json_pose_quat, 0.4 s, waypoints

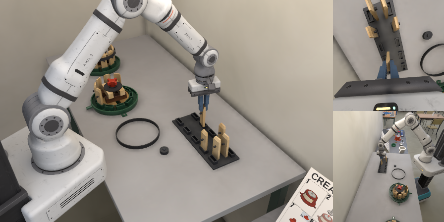R 577 -203 132, 0 0 -100, -81 59 0, 8. Base. Camera -313 -759 896, 62 51 -60, 62 -78 -2
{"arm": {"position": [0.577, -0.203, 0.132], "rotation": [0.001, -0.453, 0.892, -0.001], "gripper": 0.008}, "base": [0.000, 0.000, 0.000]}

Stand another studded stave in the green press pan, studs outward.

{"arm": {"position": [0.581, -0.124, 0.136], "rotation": [0.000, -0.233, 0.972, 0.000], "gripper": 0.000}}
